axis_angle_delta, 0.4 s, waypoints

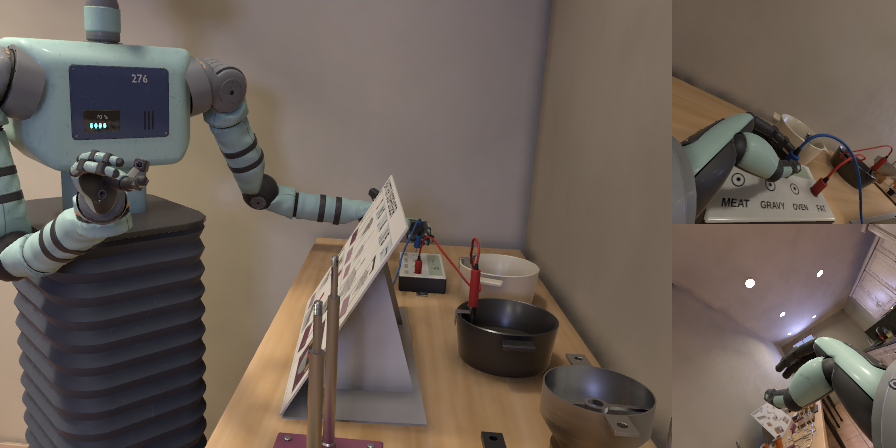R 492 -176 316, 97 21 14, 11 -85 52, 26, tips 13 20 104, 18 59 106, 4 59 105. L 326 579 89, 74 -65 -14, -66 -75 -1, 10, tips 12 -26 105, 18 -49 105, 3 -48 106. Base. Camera 1208 -490 438, -72 66 -23, 67 74 4

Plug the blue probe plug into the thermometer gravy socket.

right position: 0.0 0.0 0.0; rotation: -0.15 -0.99 -0.03 0.1; gripper: 2.6; thumb: 0.0 0.0 0.0; index: 0.0 0.0 0.0; middle: 0.0 0.0 0.0
left position: 0.2 -0.1 -1.0; rotation: -0.56 0.72 0.41 0.2; gripper: 0.0; thumb: 0.2 -1.4 -0.5; index: 0.0 0.7 -0.2; middle: 0.1 0.6 -0.3
base: 0.0 0.0 0.0
